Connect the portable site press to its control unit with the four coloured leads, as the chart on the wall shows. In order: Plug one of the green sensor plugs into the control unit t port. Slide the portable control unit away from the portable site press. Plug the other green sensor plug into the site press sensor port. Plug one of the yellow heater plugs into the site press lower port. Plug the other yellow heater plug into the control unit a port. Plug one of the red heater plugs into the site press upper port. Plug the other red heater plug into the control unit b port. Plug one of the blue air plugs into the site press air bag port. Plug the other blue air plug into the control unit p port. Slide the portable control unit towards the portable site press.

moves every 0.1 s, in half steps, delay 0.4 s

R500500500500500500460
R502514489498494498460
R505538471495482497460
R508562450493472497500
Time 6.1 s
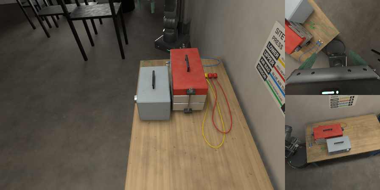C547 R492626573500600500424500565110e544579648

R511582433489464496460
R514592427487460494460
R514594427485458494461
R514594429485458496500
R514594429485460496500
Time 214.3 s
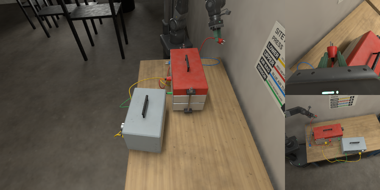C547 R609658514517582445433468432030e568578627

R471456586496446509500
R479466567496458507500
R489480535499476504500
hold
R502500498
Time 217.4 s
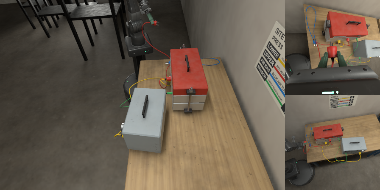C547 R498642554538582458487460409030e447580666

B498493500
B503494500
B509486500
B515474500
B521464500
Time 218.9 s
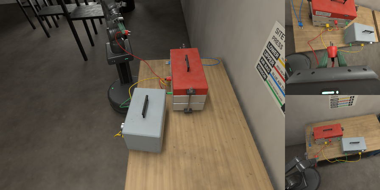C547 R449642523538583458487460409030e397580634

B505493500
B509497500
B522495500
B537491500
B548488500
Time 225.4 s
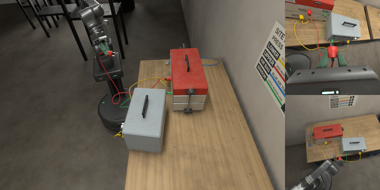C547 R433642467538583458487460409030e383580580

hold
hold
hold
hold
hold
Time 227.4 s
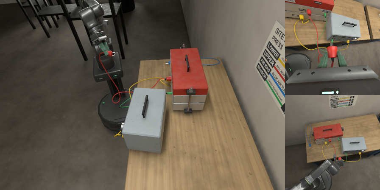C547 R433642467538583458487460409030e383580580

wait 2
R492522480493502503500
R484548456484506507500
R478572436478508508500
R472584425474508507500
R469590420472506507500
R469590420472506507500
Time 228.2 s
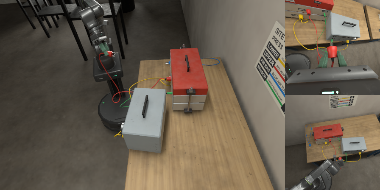C547 R431645465536582455487457411030e384579577

R469590422473504505500
R469592422473504505500
R469592422471504504500
R473592423470502506500
R477592424470500506500
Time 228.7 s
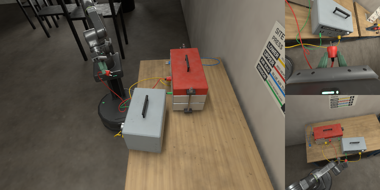C547 R424668445529571436485437424030e394578557

R481594425470500506500
R493594425468498506500
R507592426467494503500
R527586428465488501500
R545582432465482501500
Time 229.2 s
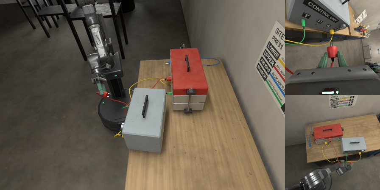C547 R418693424525553419488419443030e405587519

R566570436471482500500
R579558443480484498500
R580538457488490500500
R567522473
R541508488
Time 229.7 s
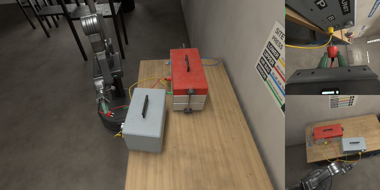C547 R424716404532529410495405468030e416614482

hold
hold
hold
hold
R504498501
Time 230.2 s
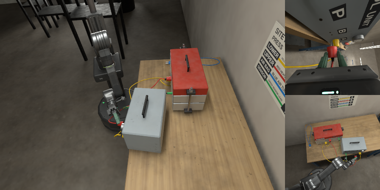C547 R440724396538522410496403475030e424624478

R508496500
R512496500
R515496499500500498500
R516498499
R515498499
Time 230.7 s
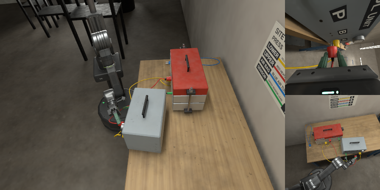C547 R441724395538522410496403475030e425624478

R512498500
R510498500
R508498500
R508498500
R508498500
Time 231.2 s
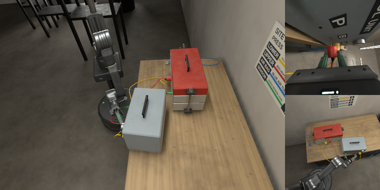C547 R445724395538522410495403474030e427624479

R510498500
R512498500
R512498500
hold
hold
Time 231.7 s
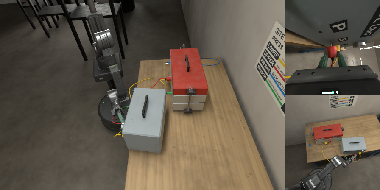C547 R448724394538522410495403474030e429624479

R502498500500500500500
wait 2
R506498499
R510498500
R515498499
R519498498
R517498497
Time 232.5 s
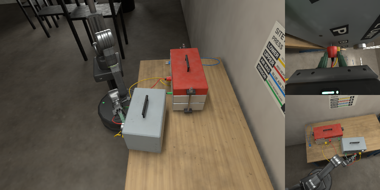C547 R449724394537522410496403474030e430624480

R517498497
hold
hold
R508498500
R504498501
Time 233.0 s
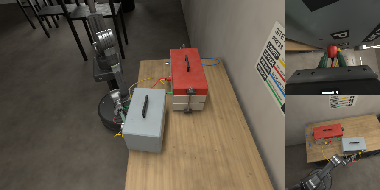C547 R451724394536522410495403474030e432624480

R500498502
R500498502
R499498504
hold
hold
R504498503
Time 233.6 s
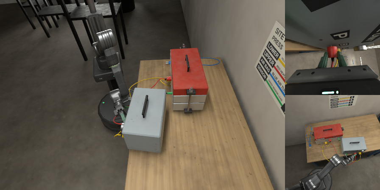C547 R451724393537522410495403475030e431624480

R508498502
R512498502500502500500
R514498501
R513498498500496498500
R511498498500490498500
R508498500500494498500
R508498502500500500500
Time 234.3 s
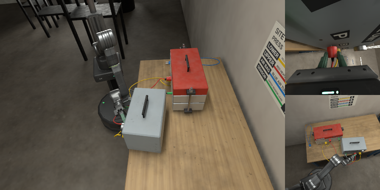C547 R451724394535522409495403475030e432624481

hold
hold
hold
R502498500
R498498502
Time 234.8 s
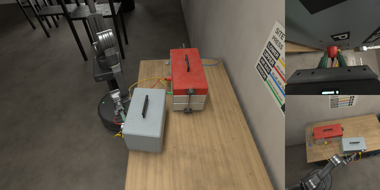C547 R452724393537522410495403475030e432625480

R495498503
R495498503
hold
hold
R495498503502502500514
hold
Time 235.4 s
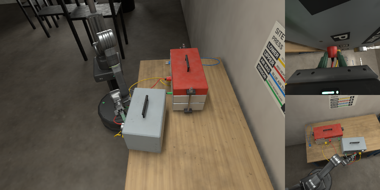C547 R452724393538522410496403475030e432625480

hold
hold
hold
R500498502
hold
hold
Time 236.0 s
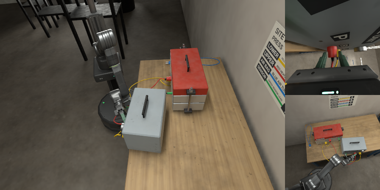C547 R451724393537523410496404474044e431624480

hold
R486490528
R470476555
R454450564503500496500
R447434559510502492500
R458442555526506481500
R477460552545510470488
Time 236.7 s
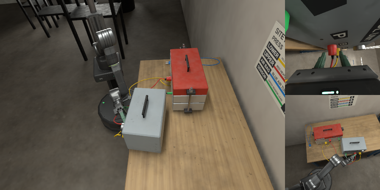C547 R449722399537523410496404474044e430621483

R493474556554514466500
R502480562556518465500
R511484568556522466500
R519486569558524467500
R528488573557528469500
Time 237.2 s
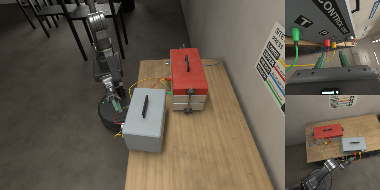C547 R440709414537541417475418449032e420600500

R532490574557532471500
R539492577557536473500
R545494579556540475500
R548494573551540482500
R544494564543536488500
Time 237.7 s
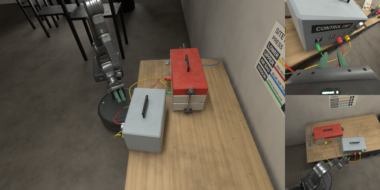C547 R446706433536568436440465428032e416588519

R545494560539538490500
R552492568541546488500
R559492573545554491500
R554492566540552494500
R543494550529542498500
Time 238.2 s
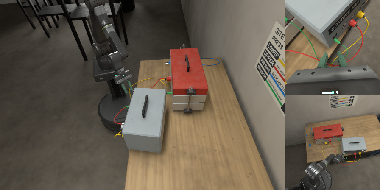C547 R458705451530586458414505450032e417584531

R523498527515522499500
hold
hold
R498498500500500500500
hold
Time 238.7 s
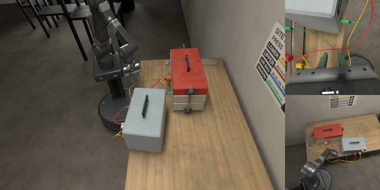C547 R470703465521595475402519490032e420584536

hold
B499500500
B491503500
B478506500
R499496506500500500500 B463510500
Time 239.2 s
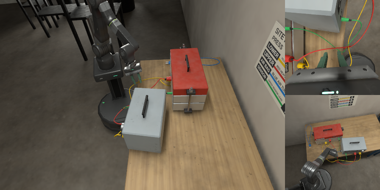C547 R470703465521595475402519490032e420584536

B452514500
B445516500
B444516501
B446515501
B453513500
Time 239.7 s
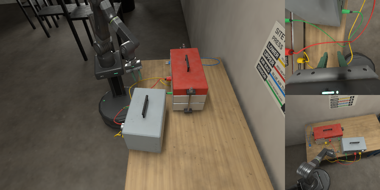C547 R471703480521595476402519490032e421584550

B463510500
B476507500
B490504500
B494509500
B489520500
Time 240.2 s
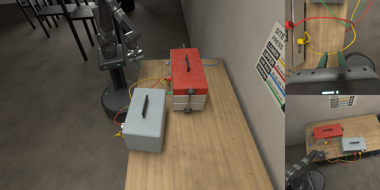C547 R473703508521595475402519490032e424584577

B481534500
B475544500
B471549500
B471549499
B475544499
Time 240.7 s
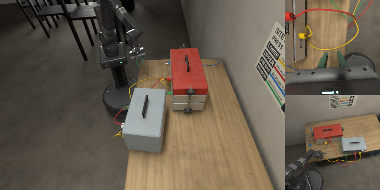C547 R480703515521595476402519490032e431584586

B480534500
B487522500
hold
hold
hold
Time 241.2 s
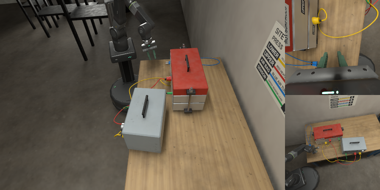C547 R502703534520595475402519490032e451584604

hold
hold
hold
hold
R518500514504516503500
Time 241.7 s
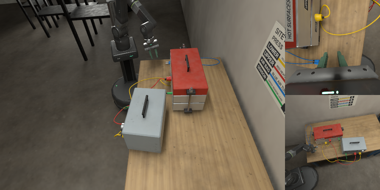C547 R502703535521595475402519491032e453584606

R537502528509534506500
R557502540511552506500
R566504546511562508500
R570508547508568510500
R568512545504570511500
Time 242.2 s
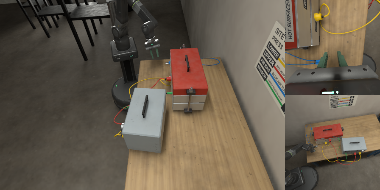C547 R507703538516596476401517503032e456585606

R565516540500568512500
R560518535498568512500
R553522529496568511500
R548526524494568511500
R539530520495568513500
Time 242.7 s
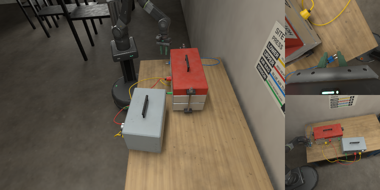C547 R525706550492597479420507560032e474592607

R529534516497568514500
R520540512501562515500
R512548511503552513500
R505558507502532509500
R499560504502512502500
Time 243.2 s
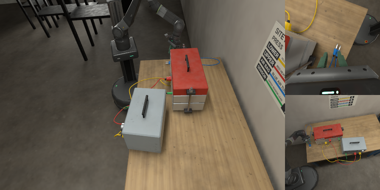C547 R538714556469594488471503596032e493605605

R498538502
R498512500
hold
hold
R506504499500500500491
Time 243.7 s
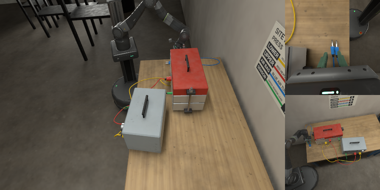C547 R540727557461592499496500600032e503616600

R516510499
R525516497500502498500
R529518496
R525522497
R521526498
R510526500
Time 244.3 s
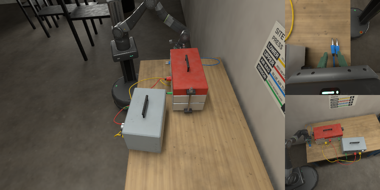C547 R542729557461592499496500600024e505620599

R502522502
R493512507
R486502509
R483498513
R485498515
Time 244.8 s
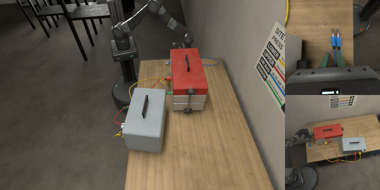C547 R548736556461592499497500600023e510626598

R489498512
hold
R495498495
R490498488
R482498490
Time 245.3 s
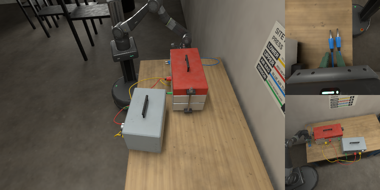C547 R545737558462592499497500600023e508624599

R474498497
R471498502
R475498503
R485498503
R493498503
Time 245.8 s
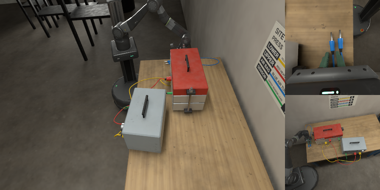C547 R542737557462592499497500600023e507622598

hold
hold
R498498500500500498477
hold
hold
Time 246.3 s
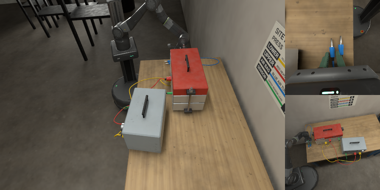C547 R538737557462592499497500600023e506620598

hold
hold
hold
hold
hold
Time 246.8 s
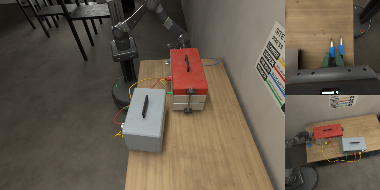C547 R538737557462593499497500600015e505620598

R498468502
R498438502498496500500
R492418498496482497500
R483416494495464495500
R469422490495448493500
R457432483497436493500
R444440474499430496500
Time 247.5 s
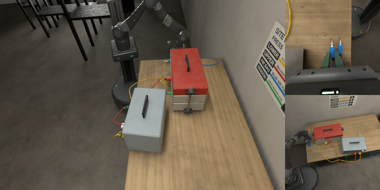C547 R538726557463593496491501600015e500614601

R433444466502430498500
R425450458506432501500
R421456449509432506500
R420462441509432508500
R424466433509430508500
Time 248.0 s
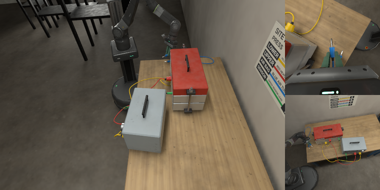C547 R526709551476594477438504579015e481596607

R430470424509430508500
R436470415507432507500
R444470405504432509500
R451470398500430508500
R461472392496430507500
